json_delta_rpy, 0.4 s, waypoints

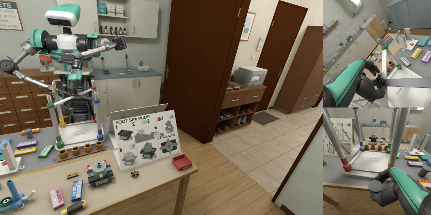R 295 21 97, -7 57 -82, 99 12 0, 21, tips 15 26 124, 24 62 126, 6 63 125, -10 43 56, -22 42 51. L 510 151 358, -1 0 -100, -100 4 1, 48, tips 15 -16 124, 24 -79 126, 7 -78 125, -10 -40 66, -22 -40 59. Base. Camera 1582 509 772, -88 19 -44, 17 98 8

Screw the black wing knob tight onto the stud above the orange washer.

{"right": {"position": {"x": 0.1, "y": -0.6, "z": 0.1}, "grip": 0.06, "thumb": {"thumb_x": 2.6, "thumb_y": 14.1, "thumb_z": -3.1}, "index": {"index_x": -1.4, "index_y": -7.7, "index_z": -2.3}, "middle": {"middle_x": 0.0, "middle_y": -5.8, "middle_z": -2.8}, "ring": {"ring_x": -0.1, "ring_y": 0.2, "ring_z": 0.0}, "little": {"little_x": 0.3, "little_y": 0.0, "little_z": -0.1}}, "left": {"position": {"x": -0.2, "y": 0.4, "z": -0.2}, "rotation": {"roll": 0.4, "pitch": -0.4, "yaw": 47.0}, "thumb": {"thumb_x": -0.1, "thumb_y": -0.1, "thumb_z": 0.0}, "middle": {"middle_x": 0.0, "middle_y": 0.2, "middle_z": 0.0}, "little": {"little_x": 0.2, "little_y": 0.0, "little_z": 0.1}}}
